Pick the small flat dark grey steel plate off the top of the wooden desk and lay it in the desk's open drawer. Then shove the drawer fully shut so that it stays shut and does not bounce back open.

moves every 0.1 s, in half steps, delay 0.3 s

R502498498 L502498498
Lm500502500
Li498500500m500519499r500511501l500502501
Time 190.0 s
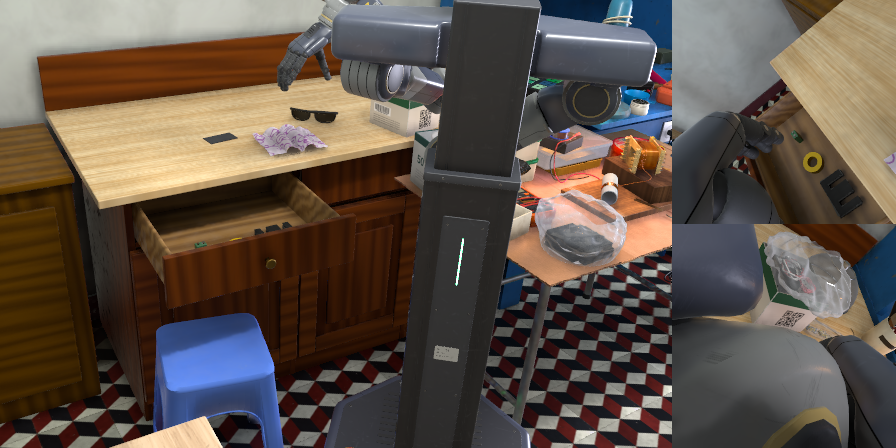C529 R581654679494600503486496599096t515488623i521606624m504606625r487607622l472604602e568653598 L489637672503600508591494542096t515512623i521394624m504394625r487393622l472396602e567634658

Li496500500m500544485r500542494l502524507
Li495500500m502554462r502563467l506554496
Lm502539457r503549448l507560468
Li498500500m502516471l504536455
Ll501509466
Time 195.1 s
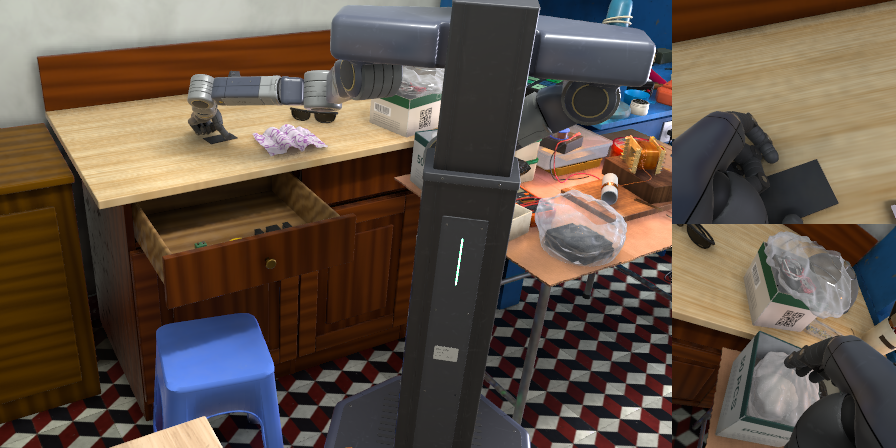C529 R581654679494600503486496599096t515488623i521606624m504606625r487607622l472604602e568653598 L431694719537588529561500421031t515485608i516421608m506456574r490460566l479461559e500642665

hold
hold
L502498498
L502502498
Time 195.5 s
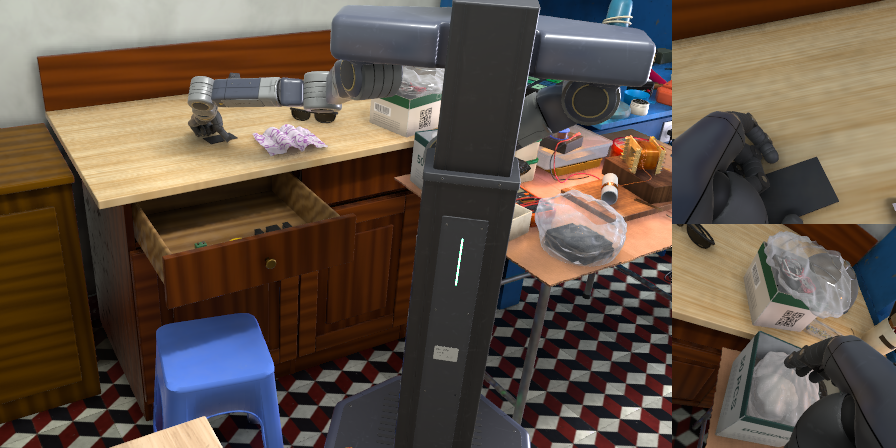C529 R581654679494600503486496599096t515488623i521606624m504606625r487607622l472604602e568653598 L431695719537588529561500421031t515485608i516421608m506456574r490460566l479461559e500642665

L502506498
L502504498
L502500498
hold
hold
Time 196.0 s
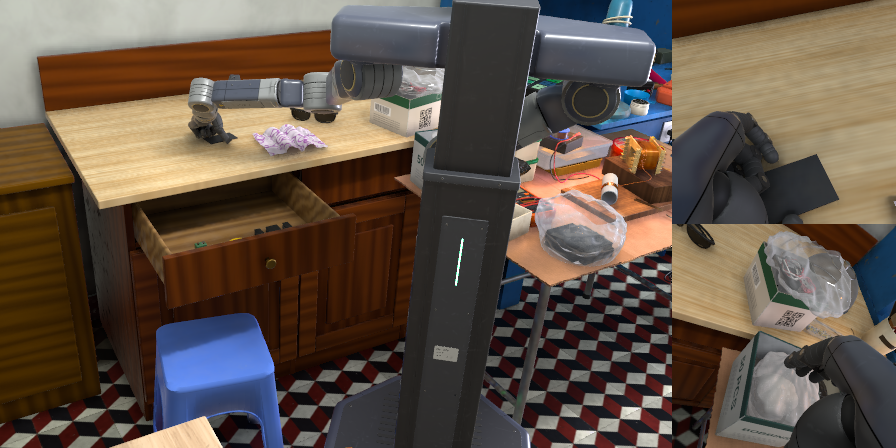C529 R581654679494600503486496599096t515488623i521606624m504606625r487607622l472604602e568653598 L431696719537588529561500421031t515485608i516421608m506456574r490460566l479461559e500642665

L502498498
L502504498
L502506498
hold
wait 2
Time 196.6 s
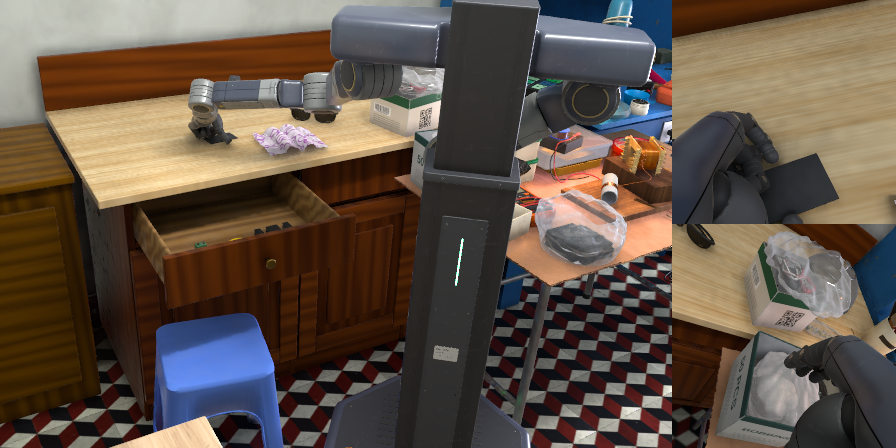C529 R581654679494600503486496599096t515488623i521606624m504606625r487607622l472604602e568653598 L431697719537588529561501421031t516485607i516421608m506456574r490460566l479461559e500643664

L502506498t500496499i500505499
hold
Lt500495500i501505500
Lt500495500i501505500
Lt499500500i500501500
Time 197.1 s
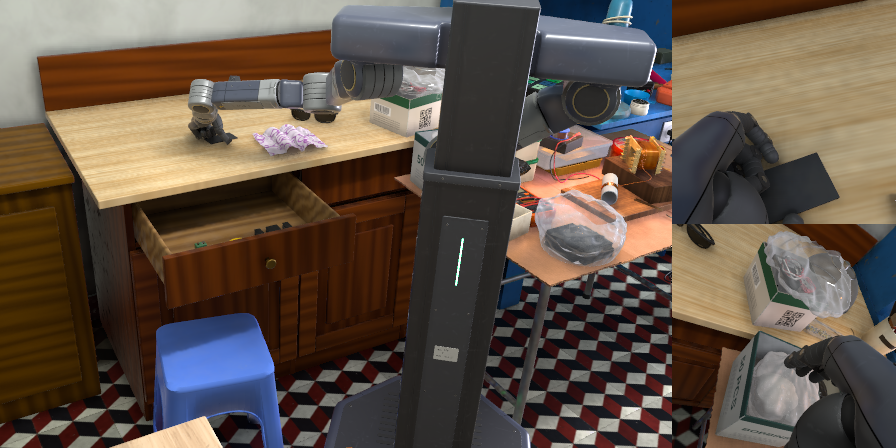C529 R581654679494600503486496599096t515488623i521606624m504606625r487607622l472604602e568653598 L431697718537588529561500421030t517484607i516422608m506456574r490460566l479461559e500643664

Lt499495499i500505499m500500498r500500499l500500499
Lt499490498i501509497m500500497r500500497l500500497
Lt500487497i502512496m500500497l501500497
Lm500500497r500500497
L502496500t500487497m500500497r500500497l501499498
L502488500m500500497l500500498
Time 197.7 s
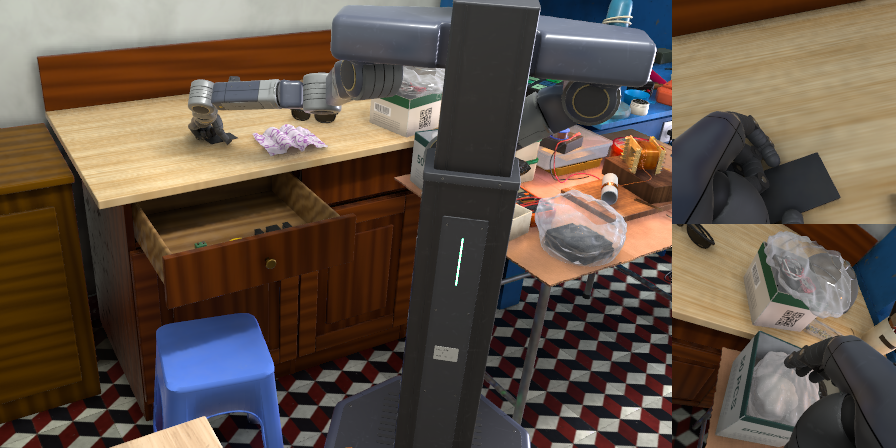C529 R581654679494600503486496599096t515488623i521606624m504606625r487607622l472604602e568653598 L431697718537588529561501421026t517482607i516426608m506456573r490460564l479461558e500643664

L504474496m500500497r500500497l500500498
L505462492t500487496m500500497l500500498
L507458485m500500497r500499497l500499498
L507462480
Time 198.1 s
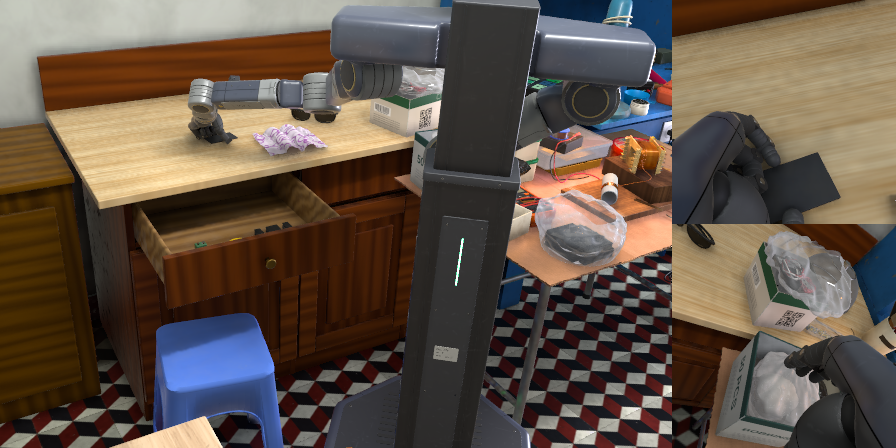C529 R581654679495600503486496599096t515488623i521606624m504606625r487607622l472604602e568653598 L431696719537588529561500421025t517482607i517426608m506456568r490460561l479461555e500642665

L505478486m500499497l500499498
Lr499499499
L500496498
L500496498
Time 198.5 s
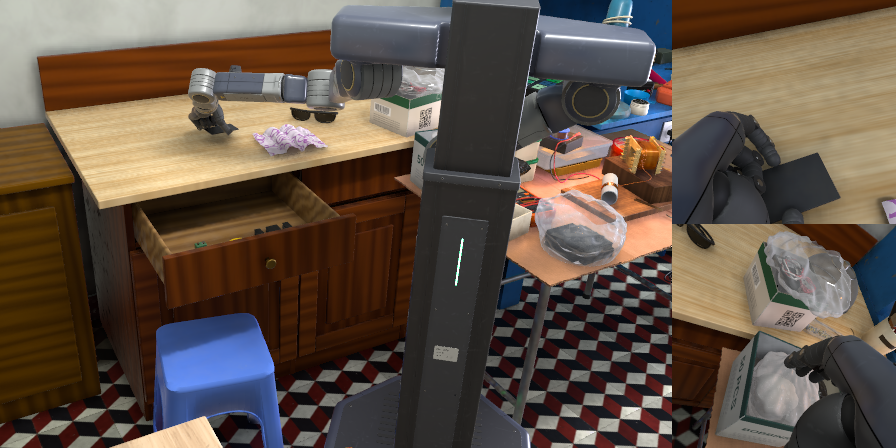C529 R581654679494600503486496599096t515488623i521606624m504606625r487607622l472604602e568653598 L432688716537588529561501421025t517481607i517426608m506456565r490459558l479460552e503641666

Lr500499499l500499500
hold
L505496486
L512494465500498500500
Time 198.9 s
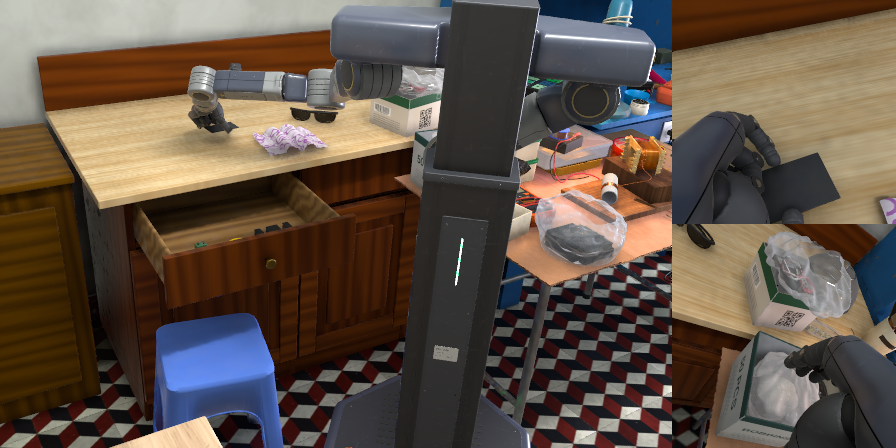C529 R581654679494600503486496599096t515488623i521606624m504606625r487607622l472604602e568653598 L432688716537588529561500421026t517481607i517426608m506455563r490458557l478459551e502641666

L520490443500494500500e528508504
L527488424500492500500e534510504
L530488412500492498500e532516500
L532486404500490498500e530520496
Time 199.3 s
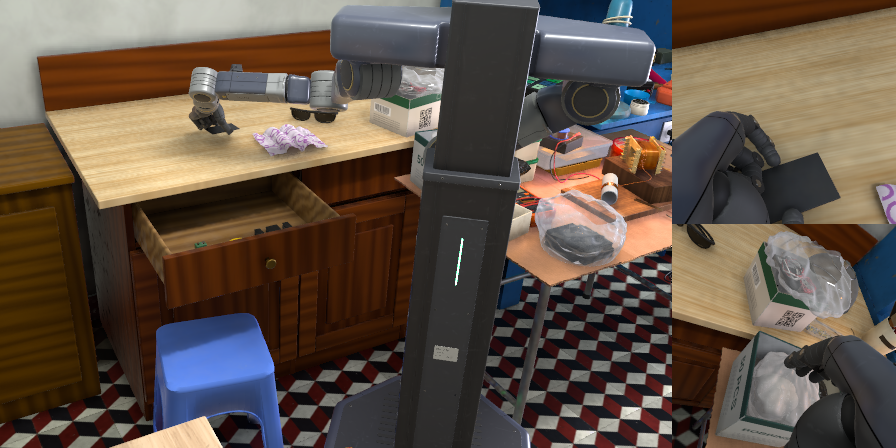C529 R581654679494600503486496599096t515488623i521606624m504606625r487607622l472604602e568653598 L433687710537588530562500422026t517481607i517426608m506455563r490457556l478458551e504642666

L533486400500490500500e526520494
L535484399500492500500e518518493
L535486397498490498500e509516491
L533488398498490498500e501516490
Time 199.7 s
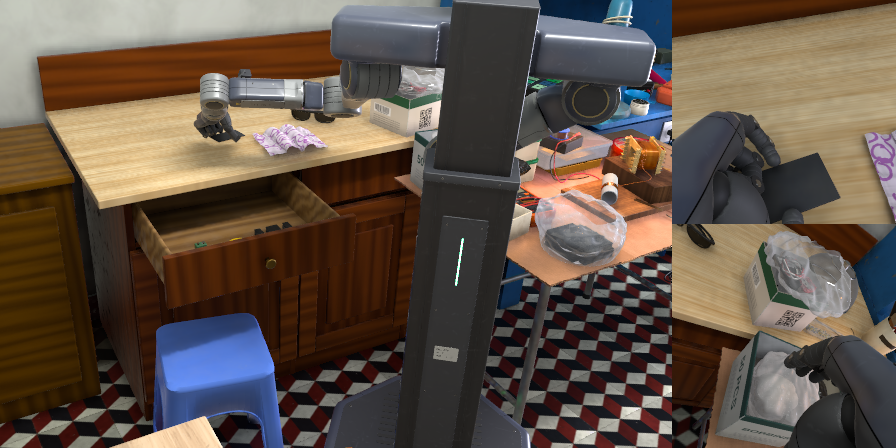C529 R581654679494600503486496599096t515488623i521606624m504606625r487607622l472604602e568653598 L441684688533588533569501428026t517481607i517426608m506455563r490457556l478458551e513646666

L533492398500492498500e495518488
L533496398500490498500e489520485
L533506400500490500500e485524481
L533518400500492500500e480528477
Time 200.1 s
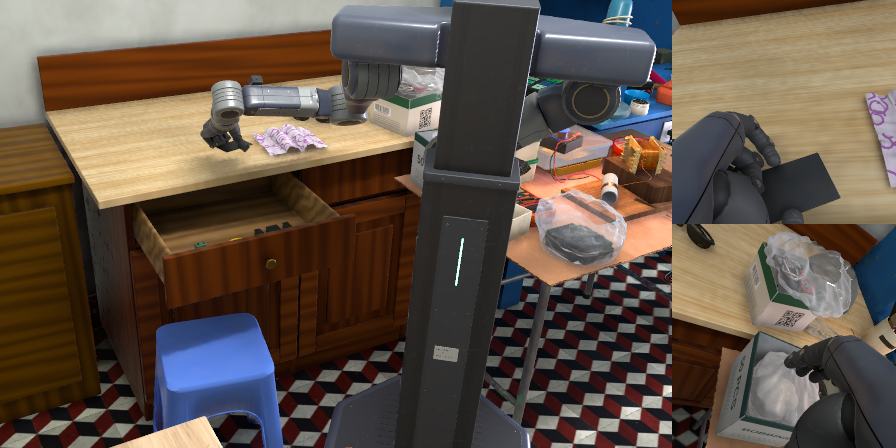C529 R581654679494600503486496599096t515488623i521606624m504606625r487607622l472604602e568653598 L447682669531588535574500433026t517481607i517426608m506455563r490457556l478458551e515649665

L527540418500492498500e486528475
L516570445500494498500e503528478
L508592471e515526481
L503600492e519522485
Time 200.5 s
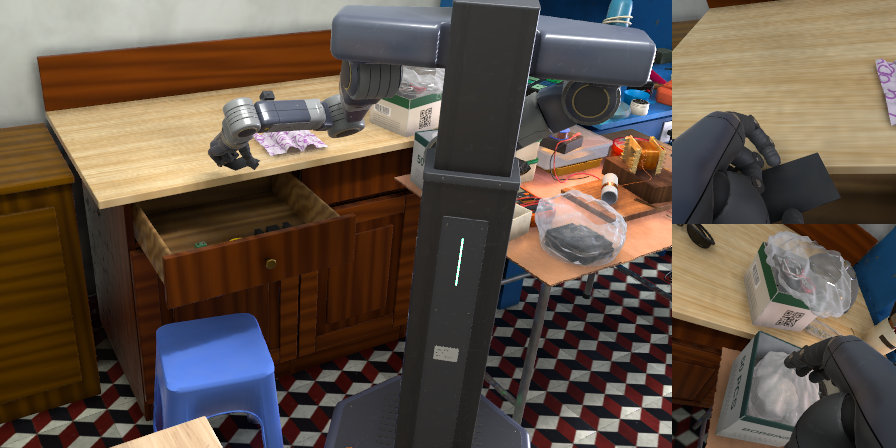C529 R581654679494600503486496599096t515488623i521606624m504606625r487607622l472604602e568653598 L454686646528588537579500439026t517481607i517426608m506455563r490457556l478458551e512656659

L500596502e517516489
L497588508
L491574515
L486556525
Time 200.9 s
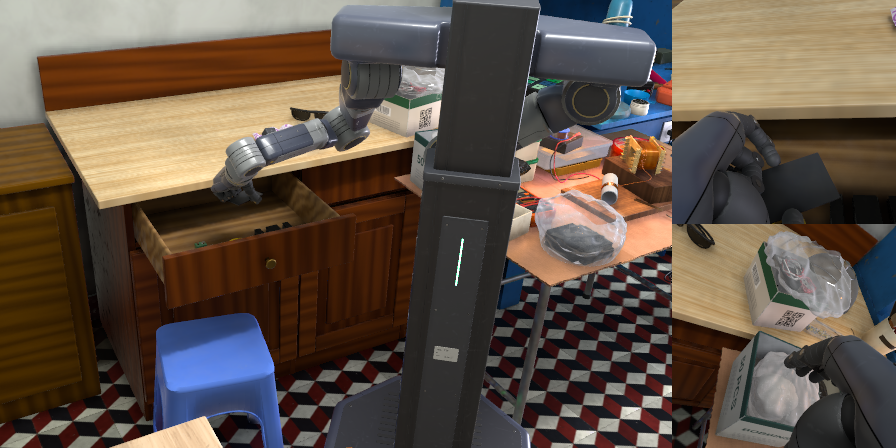C529 R581654679494600503486496599096t515488623i521606624m504606625r487607622l472604602e568653598 L455706643529588538580500440026t517481607i517426608m506455563r490457556l478458551e514660656

L480540533
L479534540
L477532542e493492509
L477530544
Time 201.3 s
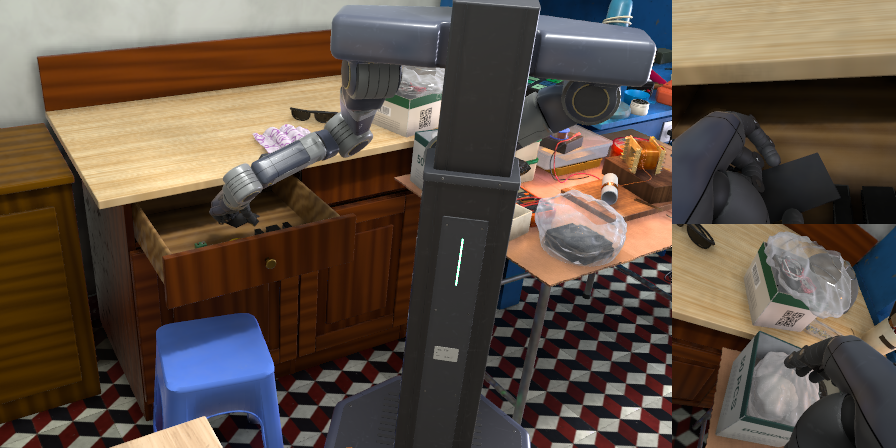C529 R581654679494600503486496599096t515488623i521606624m504606625r487607622l472604602e568653598 L452722648529588537580499439026t517481607i517426608m506455563r490457556l478458551e516662654

L477530542
L477530540
L482530533
L489528521
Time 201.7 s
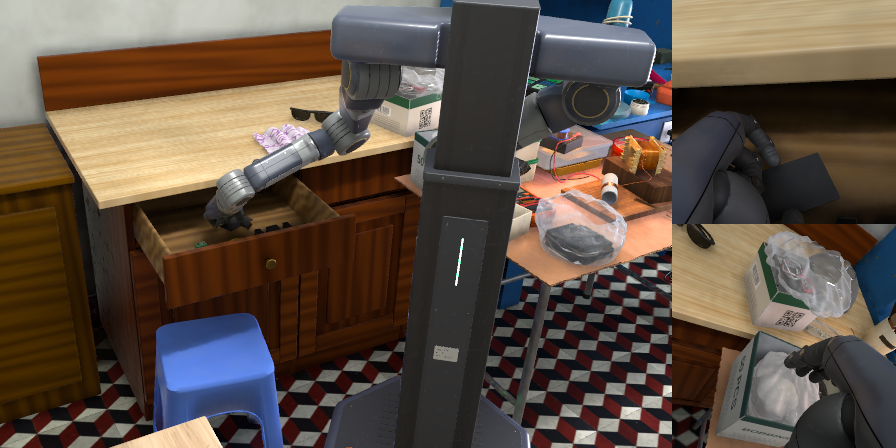C529 R581654679494600503486496599096t515488623i521606624m504606625r487607622l472604602e568653598 L447730658529588537580499440026t517481607i517426608m506455563r490457556l478458551e514662655

L495526510
L498524504
L500516498e494500496
hold
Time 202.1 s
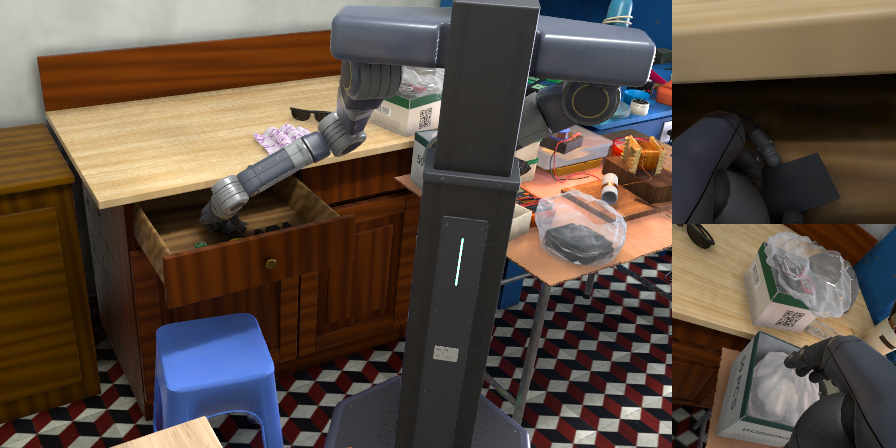C529 R581654679494600503486496599096t515488623i521606624m504606625r487607622l472604602e568653598 L443737664529588537580499440026t517481607i517426608m506455563r490457556l478458551e512662653

hold
hold
L502500498t500493498i501507498
L502498498t499500500i500501500
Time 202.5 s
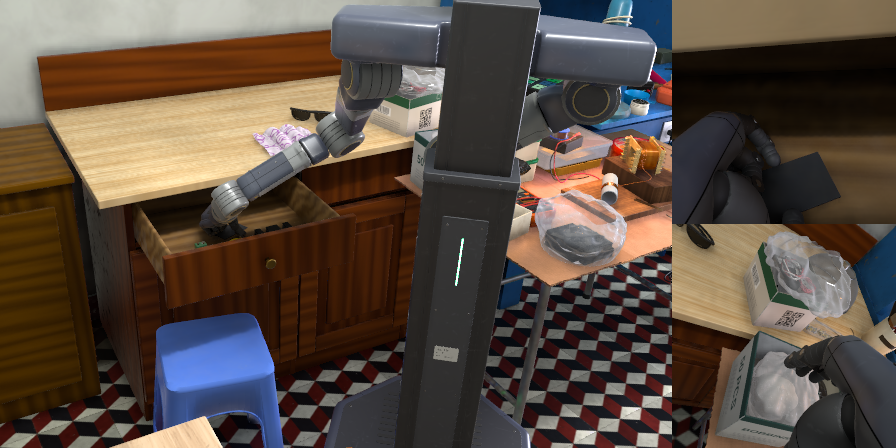C529 R581654679494600503486496599096t515488623i521606624m504606625r487607622l472604602e568653598 L443739664528588537580500440026t518481607i517426608m506455563r490457556l478458551e511662653

L502494498t500502500i500498500
L502490498t499498499i500502499m500501511r500502510l501503509
L504478496t500493498i501507498m500501509r500502508l501502507
L505466492t500488497i501511496m500500503r500500503l501501502
L514460477t500499500i500502501m500500503r500500503l500500502
L523458460t500501501i500503502e513496507
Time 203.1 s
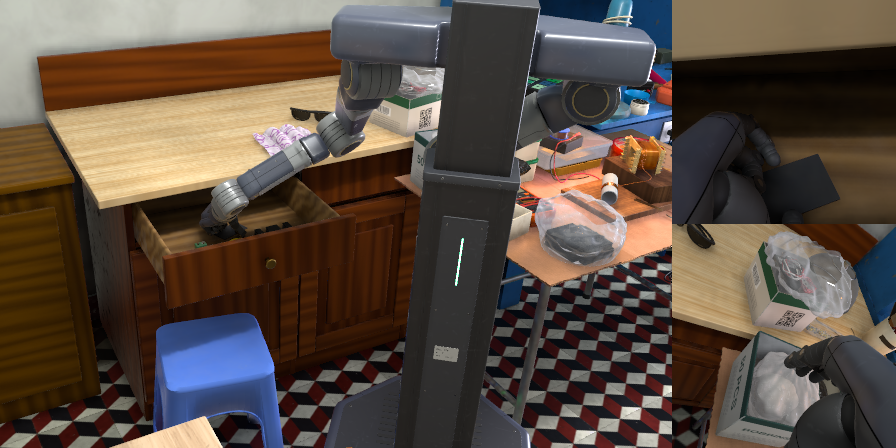C529 R581654679494600503486496599096t515488623i521606624m504606625r487607622l472604602e568653598 L443737664528588537580500440022t517479606i517428607m506457571r490460564l479461557e512662653

L527458452t500500501i500503502e510498505
L529458450e510500501
L530458446t501496500i501505500e508504497
L530458446500500500500t501495500i501505500e506504496
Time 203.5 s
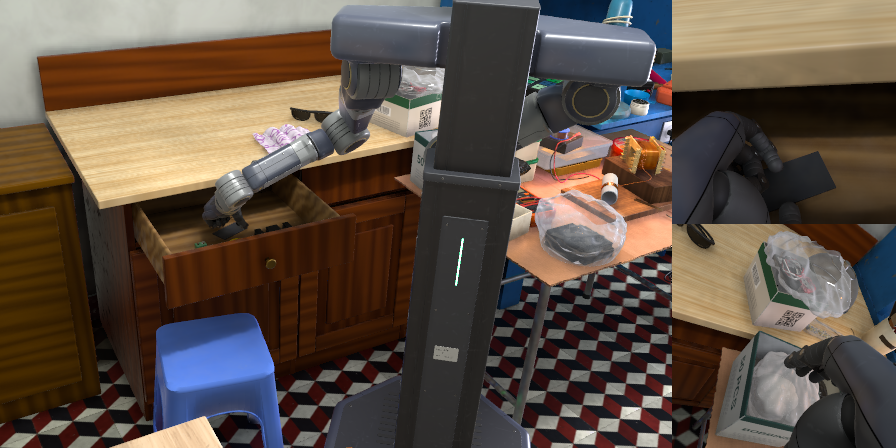C529 R581654679494600503486496599096t515488623i521606624m504606625r487607622l472604602e568653598 L448728656528588537580500440015t517475606i518435608m506457574r490460566l479461559e515661655

L526454446500500504500i500505500e504504496
L518448445499500508500t500496500i500505500e502506494
L510440439495500516500t500497500i501505500e499508492
L506432433492500523500t500497500i501505500e495510490
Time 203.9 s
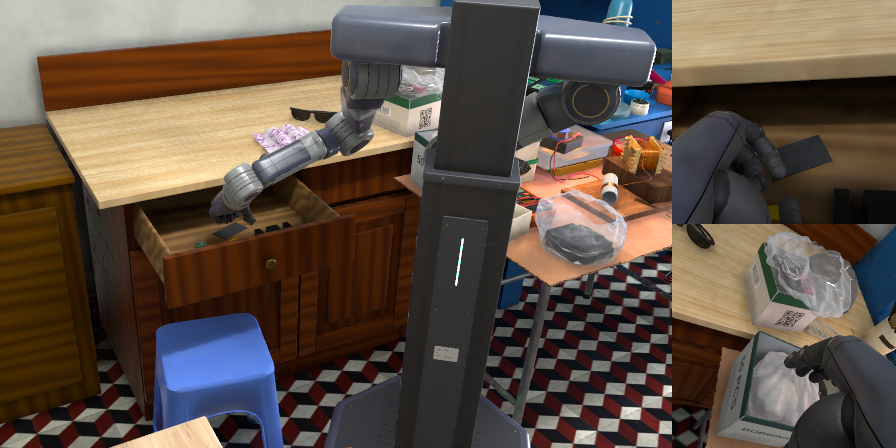C529 R581654679494600503486496599096t515488623i521606624m504606625r487607622l472604602e568653598 L454718645526589537580501440006t518470606i518440608m506457574r490460566l479461559e517662654

L503428430492500527500t500497500i501505500e491514487
L503432426492500527500t500496500i500504500e485518479
L508448415492500527500t500496500e478524467
L512466407492500527500t500496500e475530458
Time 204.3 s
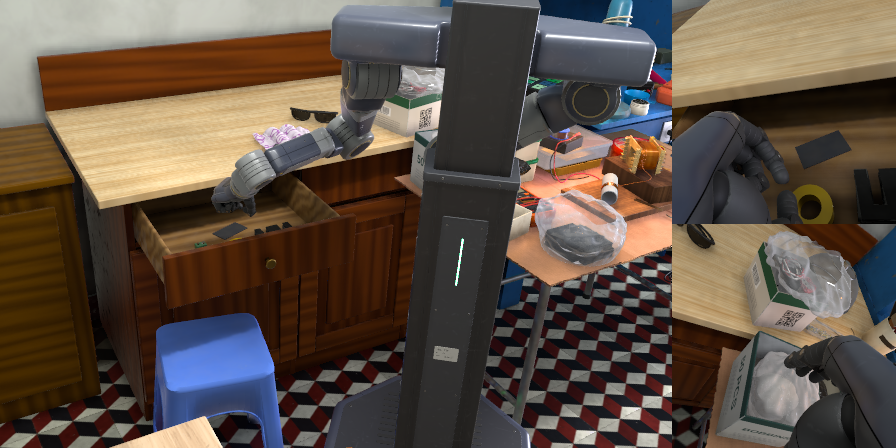C529 R581654679494600503486496599096t515488623i521606624m504606625r487607622l472604602e568653598 L455704630511594532579511440000t518466606i519447608m506457574r490460566l479461559e516664652

L515484401492498527500t500497500e478538445
L517496399492498525500t500496500e489542433
L519500398493500522500t500495500e495542424
L519504400494500524500t500497498i501504498r500500499e507538421
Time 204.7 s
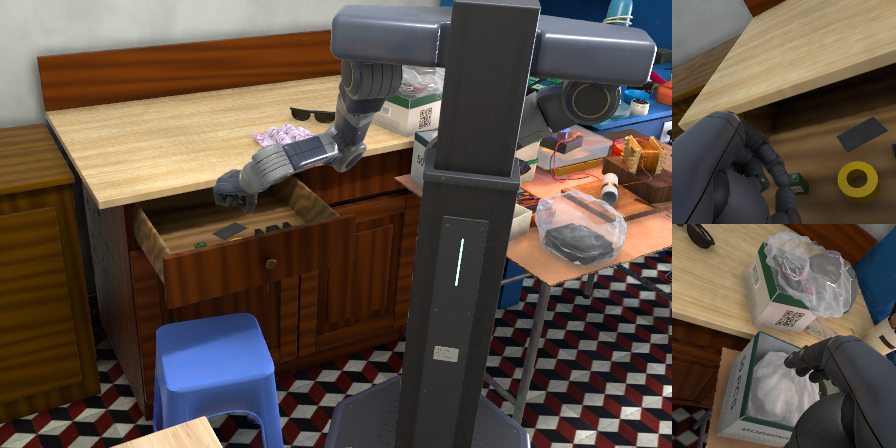C529 R581654679494600503486496599096t515488623i521606624m504606625r487607622l472604602e568653598 L456695610491596525576523440000t518462607i519448608m506457574r490460566l479461559e511671643

L518522405492500525500i501504498m500500497r500500497l500500498
L516542415492498525500
L512566441493498522500m500500497r500500497l501500497
L506588470493498520500m500500497r500500497l501499498
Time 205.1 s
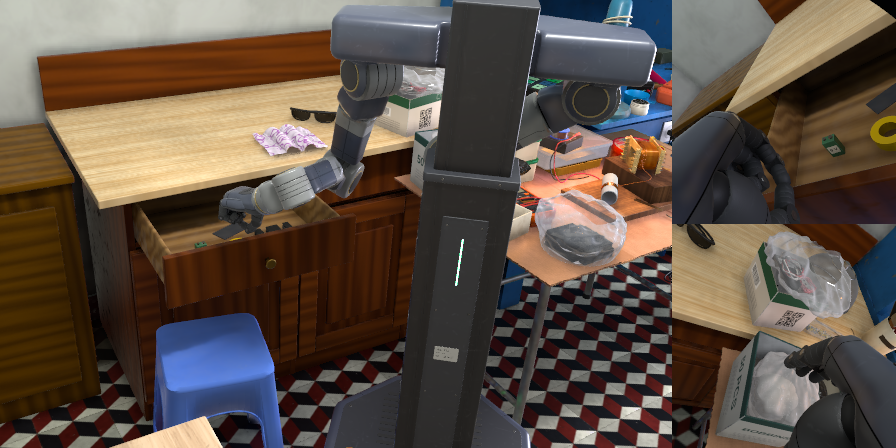C529 R581654679494600503486496599096t515488623i521606624m504606625r487607622l472604602e568653598 L459697588473594519571533438000t517460606i520449608m506457573r490460565l479461559e512679626

L501600492493500517500r500499498l500499498
L500600502495500512500r500499498
L499588508495500510500t500498499i500502499
L495574512495500508500
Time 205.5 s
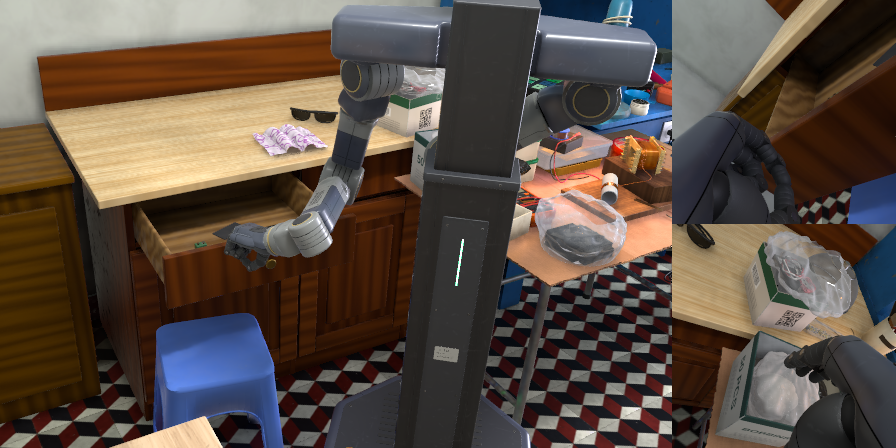C529 R581654679494600503486496599096t515488623i521606624m504606625r487607622l472604602e568653598 L460713580459590515566541437000t517460606i520449608m506457569r490459562l479460556e512680624

L489548521496500506500
L486522527i500501499
L491508519
hold
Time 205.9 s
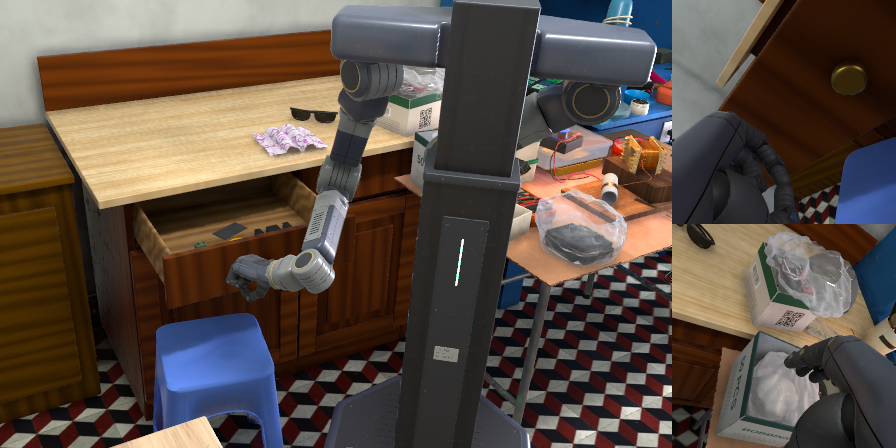C529 R581654679494600503486496599096t515488623i521606624m504606625r487607622l472604602e568653598 L458732583452587512563544436000t517461606i519449608m506457569r490459561l478460555e511679627

hold
hold
L491496513
L482496525
L480496531
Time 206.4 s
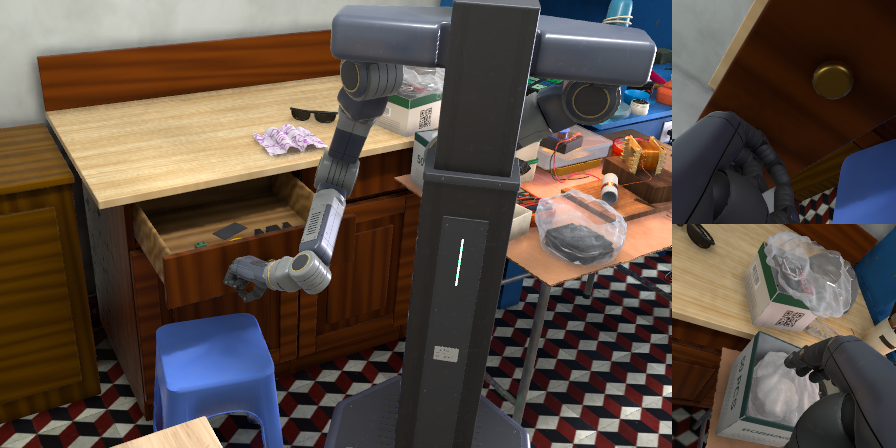C529 R581654679494600503486496599096t515488623i521606624m504606625r487607622l472604602e568653598 L457733585452587512563544436000t517460606i519449608m507457569r490459561l478460555e510678629

L480496537
L470498554t500498499
L462498567
L455498579500500500500t501498498e484462555
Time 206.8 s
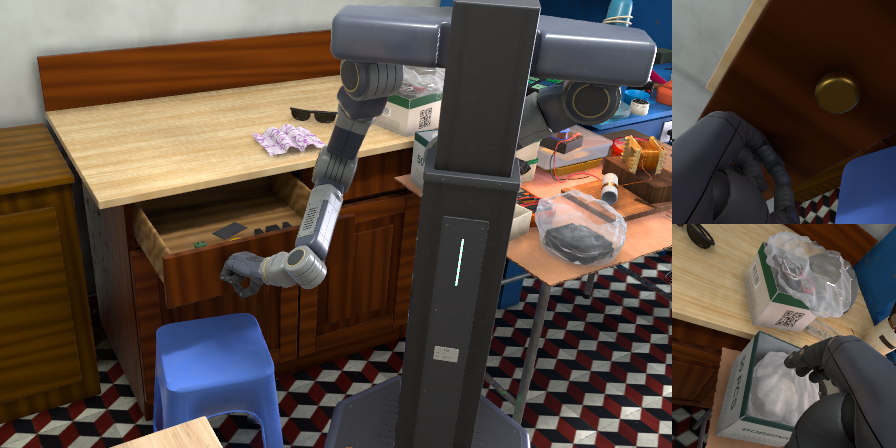C529 R581654679494600503486496599096t515488623i521606624m504606625r487607622l472604602e568653598 L454733590452587512563543436000t517461606i519450608m507457568r490459561l478460555e508675634

L452498585e486458557
L452496587t500499499i500499499e492458553
L452496585e495458548
L452496587e497460544
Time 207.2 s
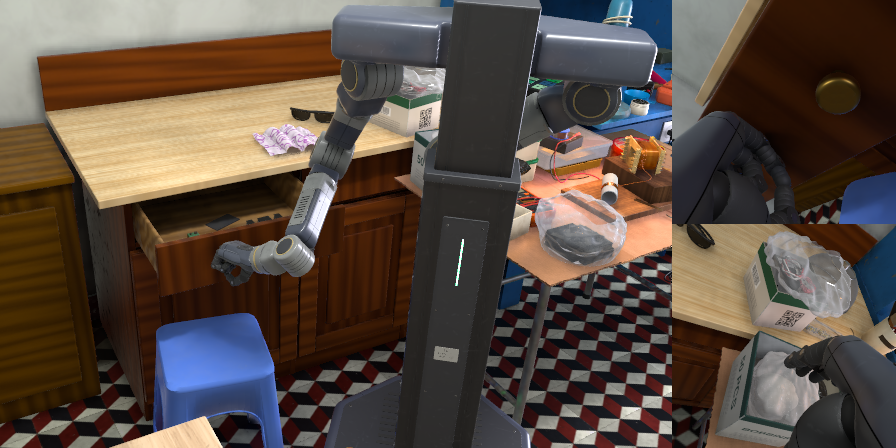C529 R581654679494600503486496599096t515488623i521606624m504606625r487607622l472604602e568653598 L446733605452587512563544436000t517461606i519450607m507457568r490459561l478460555e505668645

L452496587e499460540
L452496587e498462534
L452496587e512472527
L452496587e522482523
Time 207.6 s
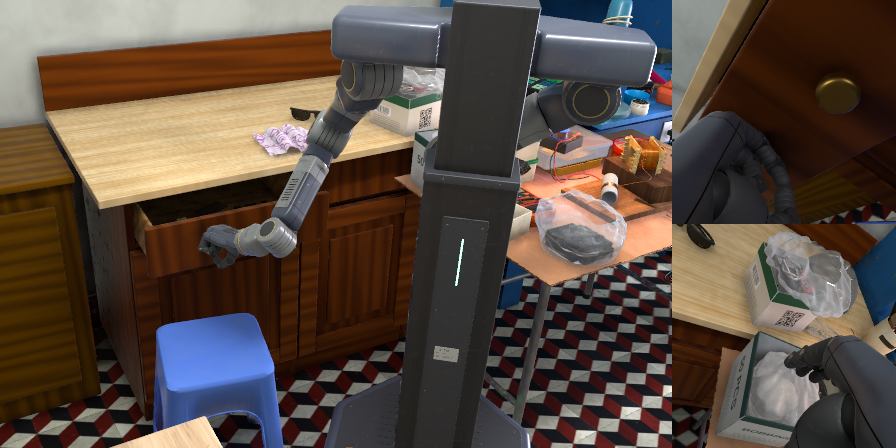C529 R581654679494600503486496599096t515488623i521606624m504606625r487607622l472604602e568653598 L436733622452587512563544436000t517462606i520450607m507457568r490459561l478460555e505660654

L453494583e523490516
L459494575e523496510
L466496564
L475496550
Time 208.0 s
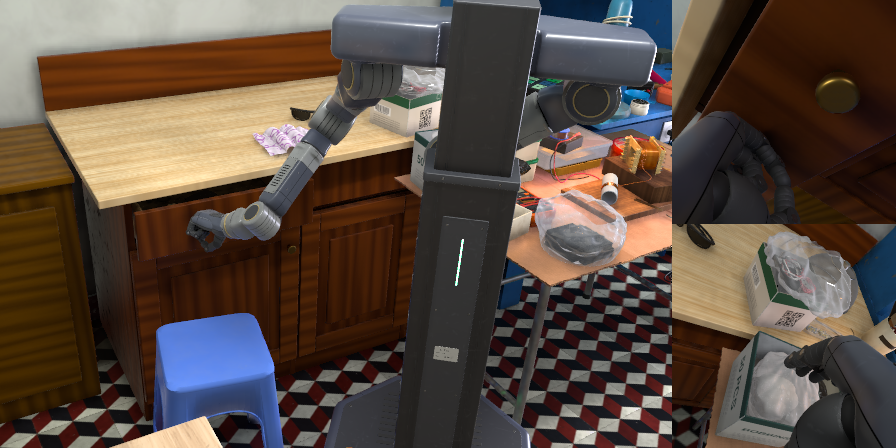C529 R581654679494600503486496599096t515488623i521606624m504606625r487607622l472604602e568653598 L425733640452587512563544436000t517462606i520450607m507457568r490459561l478460555e508656658

L480494537
L486494529
L488496525
L490496523i500498500
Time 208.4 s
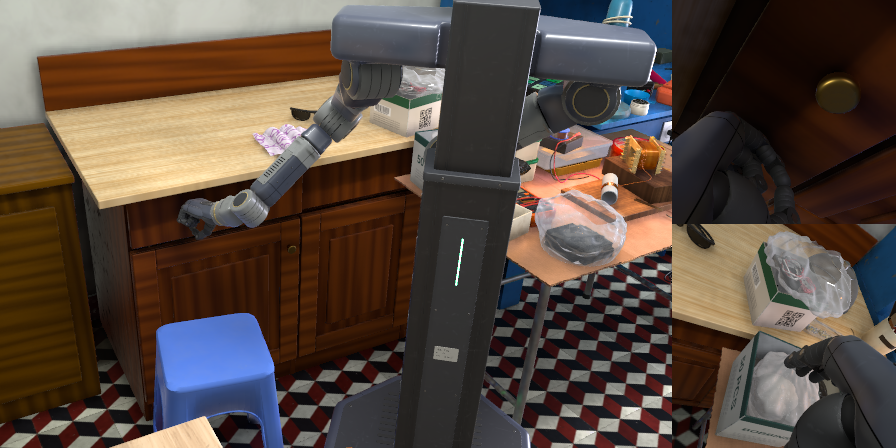C529 R581654679494600503486496599096t515488623i521606624m504606625r487607622l472604602e568653598 L419733651452587512563544436000t517462606i519450607m507457568r490459561l478460555e509655659

L488496527
R498500500 L488496527
Lt500498499i500496500
hold
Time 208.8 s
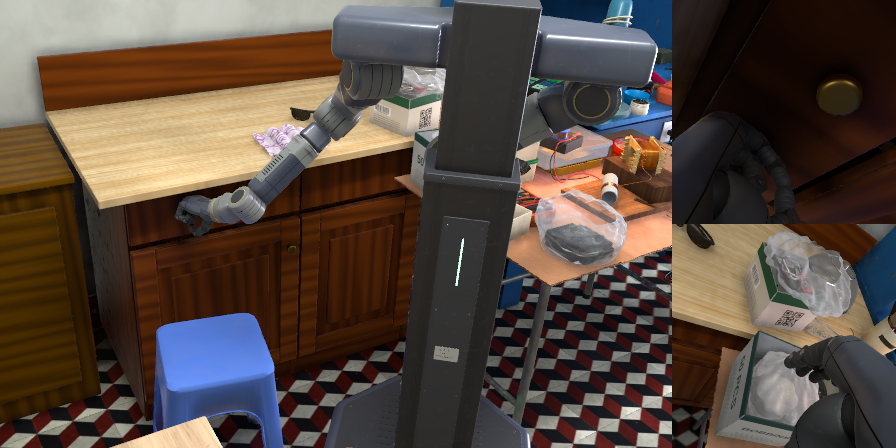C529 R581654678494600503486496599096t515488623i521606624m504606625r487607622l472604602e568653598 L418732654451586512563544436000t517463606i520452607m507457568r490459561l478460555e509655659

hold
L501498510e494490506
L511498491t500498499i500494501e500494504
L524494464498500496500t500507507i498487509m500500501r500500501l501500501e508502501
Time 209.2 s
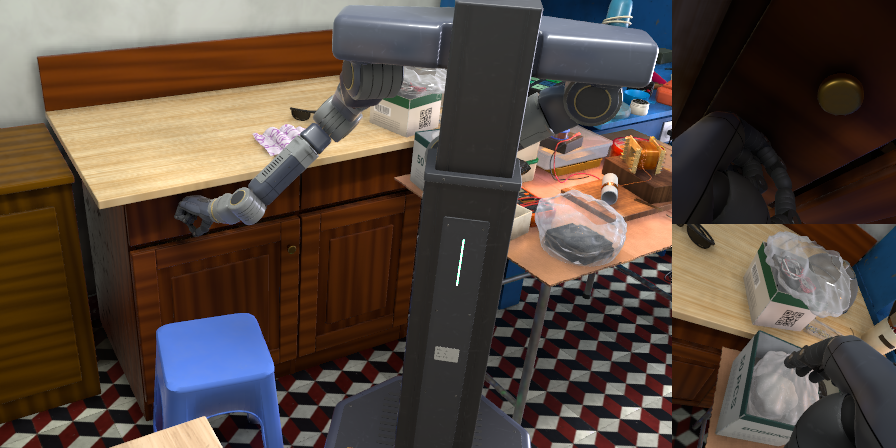C529 R581653678494600503486496599096t515488623i521606624m504606625r487607622l472604602e568653598 L417732654450586513562545436000t517464606i520453606m507457568r490459561l478460555e509655659

L536492439t498525517i496469519m500500504r500501503l500500502e512510495
L543492423t499539517i496459516m500500505r500502504e511518489
L545490417t501530510m500500504l500500502e509522483
L545492417t499517502i499483500r500500502l500500502e507524480
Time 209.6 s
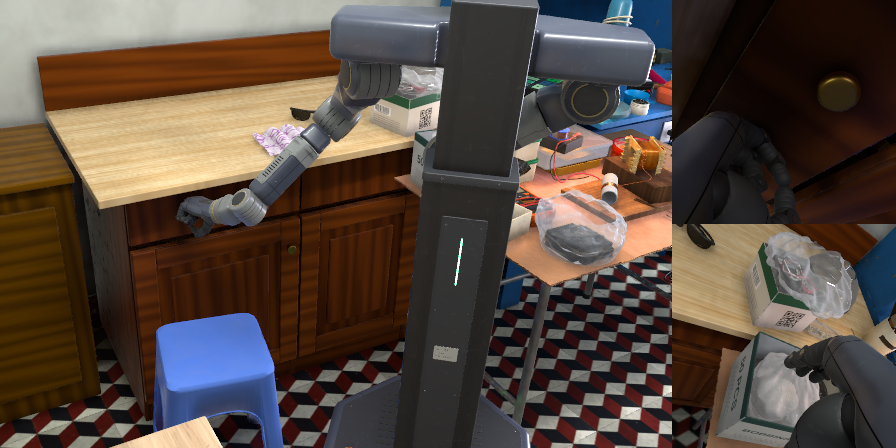C529 R581654679495600503486496599096t515488623i521606624m504606625r487607622l472604602e568653598 L421732649452587513563544436003t517467610i519442614m506457569r490459561l479460556e510656659

L541494425e505524478
L534494438i500498500r500499501e503522480
L529494448l501501501e501518482
L521496460i500501500
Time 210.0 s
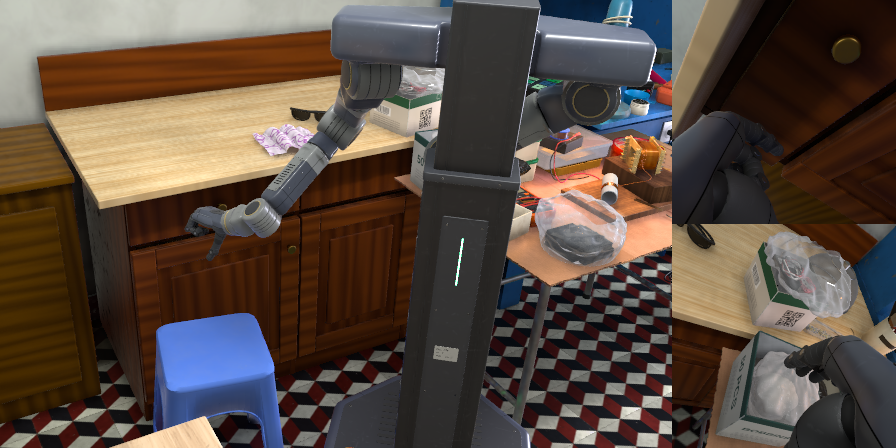C529 R581654678494600503486496599096t515488623i521606624m504606625r487607622l472604602e568653598 L430730632452587512563544436058t516503625i515402626m506457574r490460565l478460558e512661655

L514496473
L509498487t500499500i500501500
hold
hold
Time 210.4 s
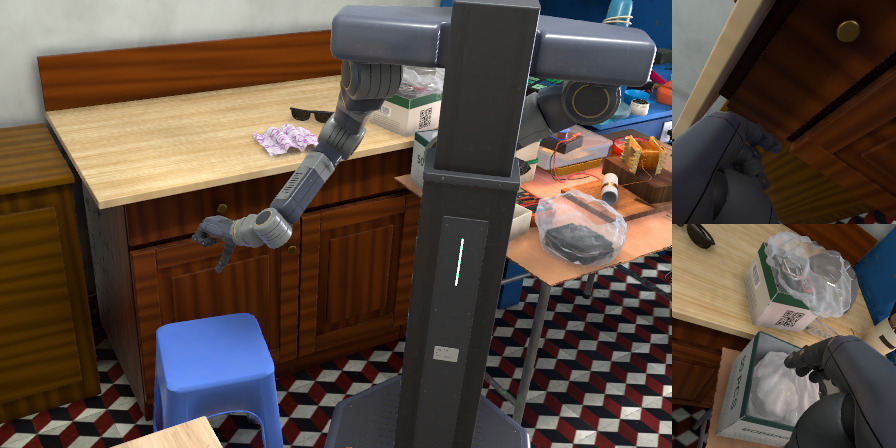C529 R581654679494600503486496599096t515488623i521606624m504606625r487607622l472604602e568653598 L436729621452587512563544436059t515504624i515402626m506457574r490460566l479461559e512664651

L500498498
hold
hold
hold
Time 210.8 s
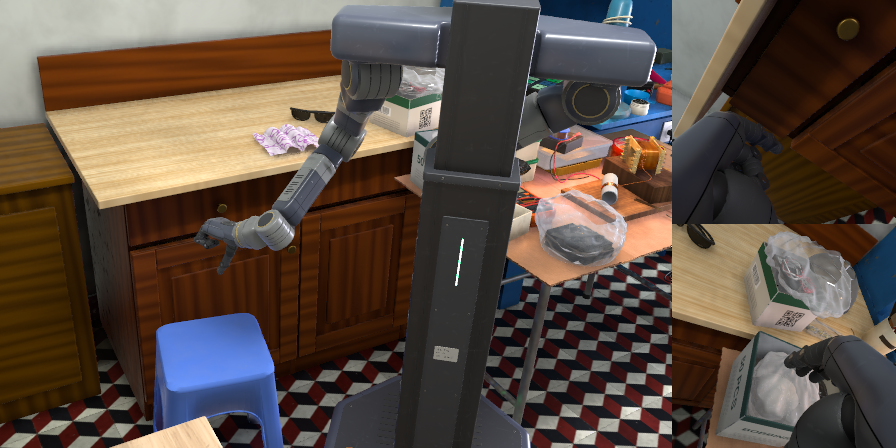C529 R581654679494600503486496599096t515488623i521606624m504606625r487607622l472604602e568653598 L437729620452587512563544436058t515503624i515403626m506457574r490460566l479461560e512664651

hold
hold
hold
hold
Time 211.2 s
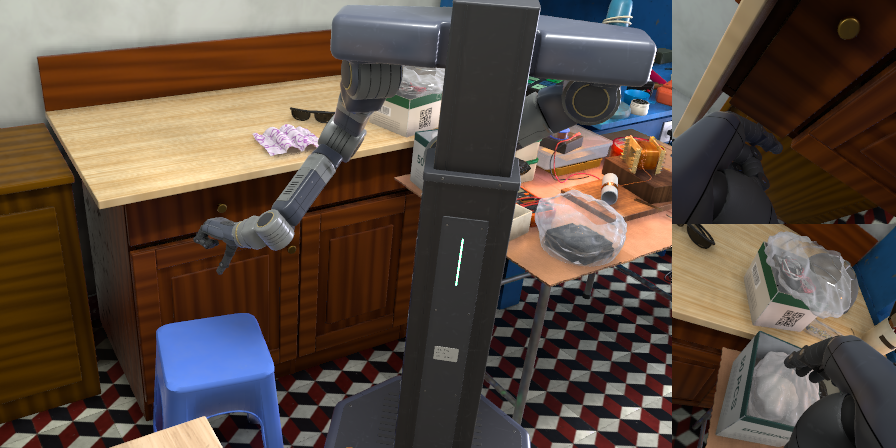C529 R581654679494600503486496599096t515488623i521606624m504606625r487607622l472604602e568653598 L437729620452587512563544436058t515503624i515403626m506457574r490460566l479461560e512664651

hold
hold
hold
hold
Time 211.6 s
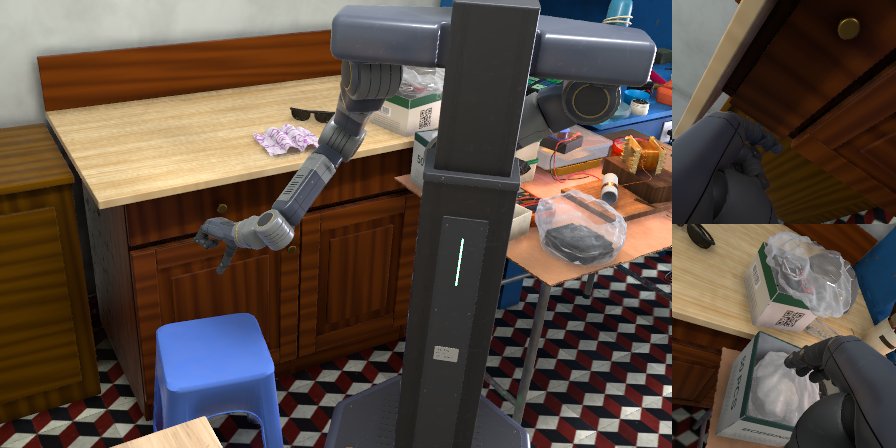C529 R581654679494600503486496599096t515488623i521606624m504606625r487607622l472604602e568653598 L437729620452587512563544436058t515503624i515403626m506457574r490460566l479461560e512664651

done
